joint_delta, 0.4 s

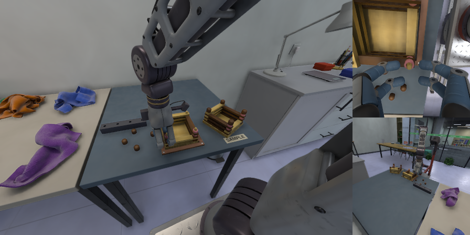R joints -21 -8 134 0 53 -158, 607 111 54, 0 0 -100, -100 2 0, 34, tips 19 -28 131, 18 22 130, -18 22 130, -18 -21 130. Torso joints 192. Base. Head -20 39. Camera 330 161 375, 73 -27 -63, -34 -94 0

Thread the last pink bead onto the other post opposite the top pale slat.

R501498497501505499498t500503500i500500500m500500500r500500500
